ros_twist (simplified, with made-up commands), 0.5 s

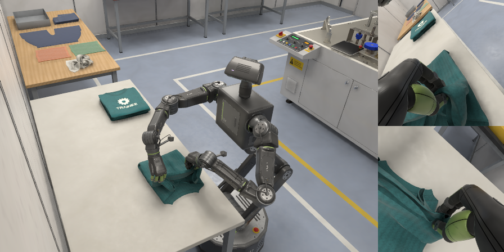R 546 79 106, 1 -19 -98, 0 98 -19, 0, tips 17 40 124, 21 57 126, 6 53 125, -13 47 121, -28 49 110. L 352 88 106, 0 -20 -98, -1 98 -20, 0, tips 16 -43 122, 21 -56 126, 3 -53 125, -13 -48 122, -28 -49 109. Base. Camera 984 1186 1274, -39 -72 -58, -89 46 2

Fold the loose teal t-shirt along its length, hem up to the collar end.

right_twist: {linear: {x: -0.004, y: -0.042, z: 0.030}, angular: {x: 0.01, y: -0.01, z: 0.00}}
right_gripper: {position: 0.000}
right_thumb: {thumb_x: 0.000, thumb_y: 0.000, thumb_z: 0.000}
right_index: {index_x: 0.000, index_y: 0.000, index_z: 0.000}
right_middle: {middle_x: 0.000, middle_y: 0.000, middle_z: 0.000}
right_ring: {ring_x: 0.000, ring_y: 0.000, ring_z: 0.000}
right_little: {little_x: 0.000, little_y: 0.000, little_z: 0.000}
left_twist: {linear: {x: 0.001, y: -0.045, z: 0.031}, angular: {x: 0.01, y: -0.01, z: 0.00}}
left_gripper: {position: 0.000}
left_thumb: {thumb_x: 0.000, thumb_y: 0.000, thumb_z: 0.000}
left_index: {index_x: 0.000, index_y: 0.000, index_z: 0.000}
left_middle: {middle_x: 0.000, middle_y: 0.000, middle_z: 0.000}
left_ring: {ring_x: 0.000, ring_y: 0.000, ring_z: 0.000}
left_little: {little_x: 0.000, little_y: 0.000, little_z: 0.000}
cmd_vel: {linear: {x: 0.000, y: 0.000}, angular: {z: 0.000}}
